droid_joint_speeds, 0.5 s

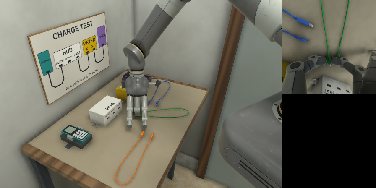R joints 5 58 19 92 -32 45 -139, 611 113 6, -10 6 -99, -87 49 11, 11, tips 0 -19 158, 30 125 157, 0 16 159, -30 125 157. Torso joints 849. Base. Camera -57 481 591, 73 -42 -54, -51 -86 0

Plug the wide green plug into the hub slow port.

[0.00, 0.00, 0.00, 0.00, 0.00, 0.00, 0.00, 1.00, 0.000, 0.019, -0.016, 0.000, -0.013, 0.009, 0.000, -0.036, -0.025, 0.000, -0.013, 0.009, 0.000, 0.000, 0.000, 0.000]
